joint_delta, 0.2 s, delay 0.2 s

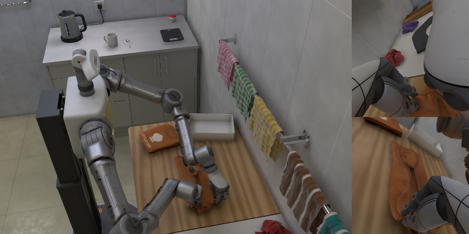R joints 18 77 -49 130 60 -41 -4, 455 -303 57, 0 -6 -100, 50 86 -6, 0, tips 17 42 135, 26 56 136, 6 55 135, -11 52 132. L joints 75 1 -92 71 47 -36 47, 577 -302 57, 0 -6 -100, -50 87 -5, 0, tips 17 -39 135, 26 -55 136, 4 -56 136, -11 -51 131. Torso joints 774. Base. Camera 240 -1277 1400, 12 76 -63, 98 -18 -3

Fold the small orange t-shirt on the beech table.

R534504511559475424571500t505537481i495479490m500491495r500501500 L504563532587480488519500t505464483i494522489m502511494r500499500
